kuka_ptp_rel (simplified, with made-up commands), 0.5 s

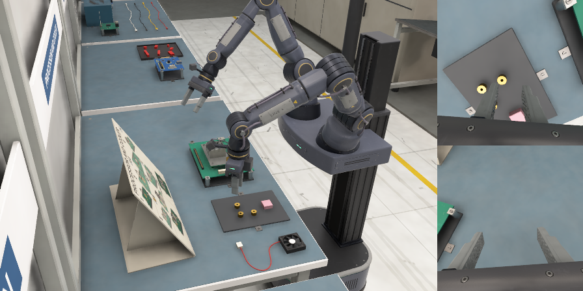R joints 0 24 -12 112 44 10 103, 544 -236 116, 60 22 -77, 34 -94 0, 78. L joints 17 39 13 80 -32 63 -30, 541 311 81, 0 0 -100, -62 -79 0, 34. Torso joints 524. Base. Camera 957 1341 908, -28 -81 -52, -95 32 0

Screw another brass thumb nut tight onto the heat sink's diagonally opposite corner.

L: PTP_REL {A1 -0.07, A2 2.10, A3 -3.85, A4 -0.66, A5 1.63, A6 -3.30, A7 12.48}
